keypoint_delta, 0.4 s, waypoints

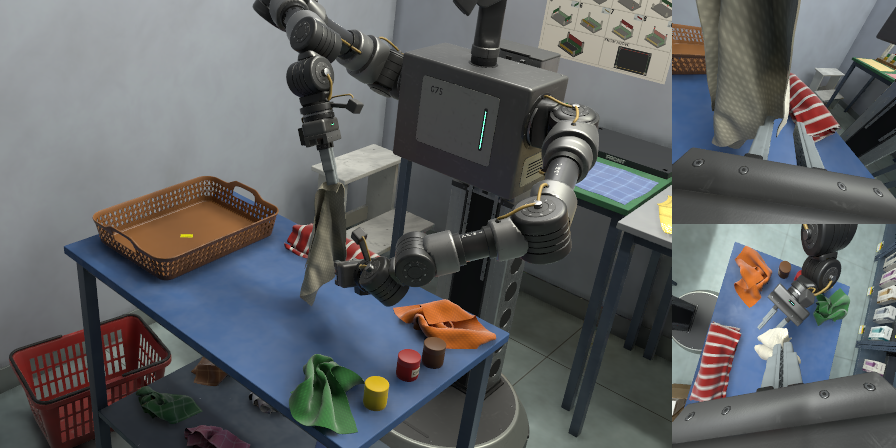R 35 636 1407, 27 90 -33, -26 -26 -93, 2. L 81 834 1401, -30 37 88, 95 0 33, 28. Base. Camera 947, 3 47 88, 100 -7 0

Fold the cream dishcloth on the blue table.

R500500500499499496501501504 L499509501 B500500500
